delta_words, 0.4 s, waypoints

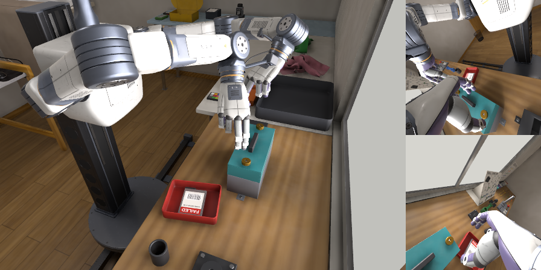R 83 428 545, 1 100 0, 1 0 -100, 69, tips 15 5 124, 24 89 126, 7 89 125, -10 41 62, -21 39 57. L 161 429 739, 0 100 0, 82 0 57, 69, tips 15 -5 125, 24 -89 126, 6 -89 125, -10 -40 63, -21 -39 57. Base. Camera 659, -2 62 79, 100 3 0

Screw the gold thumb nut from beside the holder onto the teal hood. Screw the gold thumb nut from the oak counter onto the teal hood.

R left 15 up 35 near 1 tipaway 0 open 1t500499500i500501500m500500500r500500503l500501502 L left 11 up 35 away 12 tipaway 0 open 1t500500500i500500500m500499500r500500502l500500502 B500500500
